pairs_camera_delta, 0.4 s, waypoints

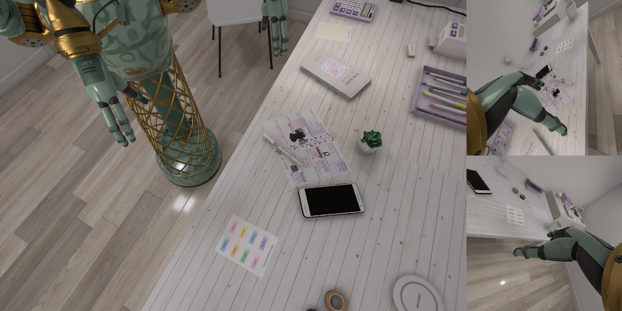R -210 -81 434, 5 43 90, 29 86 -43, 72, tips 52 18 101, 19 102 98, 3 103 103. L 93 -288 547, 5 43 90, -29 -86 43, 81, tips 13 10 103, 18 -89 104, 3 -89 105. Camera 1346, -5 -43 -90

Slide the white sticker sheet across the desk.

R: position x=+0 y=+0 z=+0 rotation rx=-0.1 ry=+0.1 rz=-0.1 grip=-49 thumb thumb_x=-4 thumb_y=+69 thumb_z=-38 index index_x=+3 index_y=+19 index_z=-17 middle middle_x=+0 middle_y=+25 middle_z=-17 | L: position x=+0 y=+0 z=+0 rotation rx=+0.0 ry=+0.1 rz=-0.1
